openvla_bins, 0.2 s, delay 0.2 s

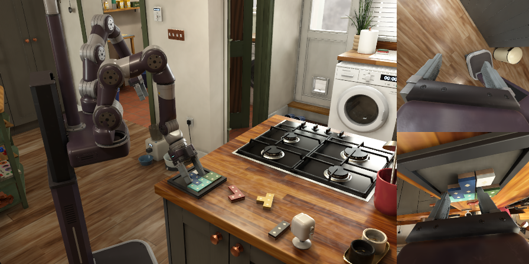R -13 174 1347, 47 88 -9, 69 -30 66, 63. L -306 -202 1942, 36 89 27, -3 30 -95, 94. Base. Camera 754, -3 -91 -42

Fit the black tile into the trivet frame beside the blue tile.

143 125 110 123 132 136 172 128 128 128 128 128 128 255 128 128 128
